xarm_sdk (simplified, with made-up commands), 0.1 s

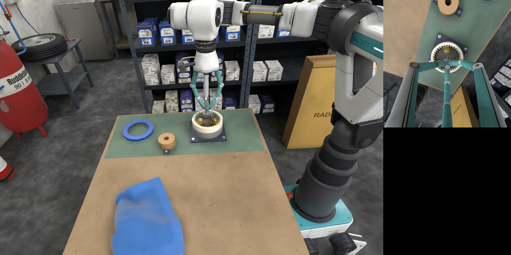R 475 -133 930, 0 1 -100, -20 -98 0, 9, tips 0 -9 199, 9 6 199, -10 6 199. Base. Camera 579 491 1374, -5 -76 -65, -99 12 -6
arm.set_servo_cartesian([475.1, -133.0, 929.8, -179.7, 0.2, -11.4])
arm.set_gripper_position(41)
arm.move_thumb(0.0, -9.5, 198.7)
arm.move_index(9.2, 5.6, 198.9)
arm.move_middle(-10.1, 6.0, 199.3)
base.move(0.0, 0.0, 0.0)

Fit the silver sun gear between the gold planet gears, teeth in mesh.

arm.set_servo_cartesian([474.8, -132.4, 928.1, -180.0, 0.5, -11.9])
arm.set_gripper_position(0)
arm.move_thumb(0.0, 3.1, 194.0)
arm.move_index(-6.6, -3.4, 192.0)
arm.move_middle(6.8, -5.0, 191.4)
base.move(0.0, 0.1, 0.0)
